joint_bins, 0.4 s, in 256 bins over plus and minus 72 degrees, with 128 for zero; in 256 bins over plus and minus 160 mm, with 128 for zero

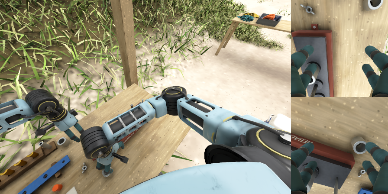R joints 65 4 -93 109 -116 94 148, 270 72 133, 1 -1 -100, -73 68 -2, 85, tips 19 -50 131, 19 51 132, -19 51 131, -19 -50 131. L joints 95 54 -108 112 -92 76 83, 437 208 180, 0 0 -100, 90 43 0, 85, tips 19 50 131, 19 -51 131, -19 -51 131, -19 51 131. Torso joints 780. Base. Camera 126 -26 675, 59 -23 -77, -36 -93 0

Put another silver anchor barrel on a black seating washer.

119 114 124 111 120 125 135 195 128 128 128 128 128 128 128 128 128 128 128 128 120 136 121 105 127 114 99 195 128 128 128 128 128 128 128 128 128 128 128 128 128 128 128 128
